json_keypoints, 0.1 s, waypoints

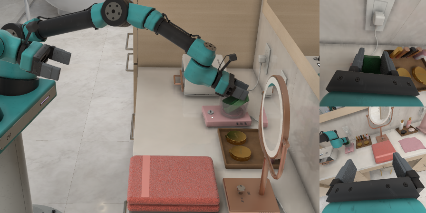R 455 -294 350, 95 13 -27, 14 -99 -1, 94. L 960 143 122, 93 9 -36, 10 -99 0, 42. Camera 1026 -1407 917, -21 84 -50, 97 25 2
{"right": {"points": [340.6, -309.8, 382.0, 447.3, -237.4, 350.2, 462.8, -350.3, 349.2]}, "left": {"points": [848.5, 131.3, 165.1, 962.9, 111.9, 121.7, 956.6, 173.5, 121.6]}}

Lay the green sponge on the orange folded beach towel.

{"left": {"points": [849.1, 131.1, 190.2, 963.3, 112.7, 146.8, 957.4, 171.3, 146.5]}}
